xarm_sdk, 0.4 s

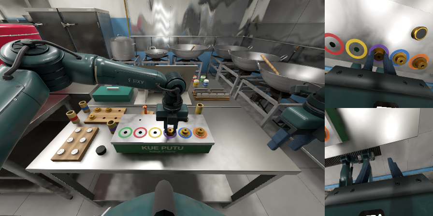R 297 -341 194, -1 0 -100, 0 -100 0, 50. L 418 -28 113, 1 0 -100, 0 -100 0, 25. Base. Head 1 38. Camera 116 1 466, 79 1 -62, 1 -100 0
right.set_servo_cartesian([296.6, -340.8, 194.3, -180.0, 0.4, 0.0])
right.set_gripper_position(386)
left.set_servo_cartesian([418.1, -28.3, 113.5, -179.8, -0.3, 0.0])
left.set_gripper_position(195)
base.move(0.0, 0.0, 0.0)
head.move(0.7, 38.1)

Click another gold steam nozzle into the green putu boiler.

right.set_servo_cartesian([296.2, -340.7, 194.6, -180.0, 0.3, 0.0])
left.set_servo_cartesian([418.1, -28.3, 117.5, -179.8, -0.3, 0.0])
left.set_gripper_position(342)
base.move(0.0, 0.1, 0.0)
